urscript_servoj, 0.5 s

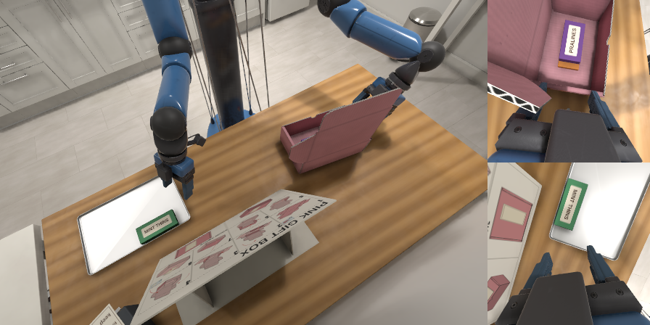R joints 21 5 98 -13 -87 37, 479 -423 98, 17 -30 -94, -86 -50 0, 67. L joints 13 24 64 31 -101 -109, 548 205 85, -9 -54 -84, -99 16 0, 80. Torso joints 785. Base. Camera 811 -344 692, -45 19 -87, 49 87 -6
servoj([0.3709, 0.0919, 1.7051, -0.2183, -1.5211, 0.6541]) # right
rq_move(73) # right
servoj([0.2193, 0.4265, 1.1255, 0.5403, -1.7596, -1.9017]) # left
rq_move(38) # left
set_torso([0.785])
set_base([0.000, 0.000, 0.0000])

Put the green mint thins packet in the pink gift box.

servoj([0.4966, 0.3798, 1.2313, -0.3097, -1.4344, 1.0692]) # right
rq_move(81) # right
servoj([0.2165, 0.4250, 1.1180, 0.5363, -1.7462, -1.9017]) # left
rq_move(37) # left
set_base([0.000, 0.000, -0.0001])
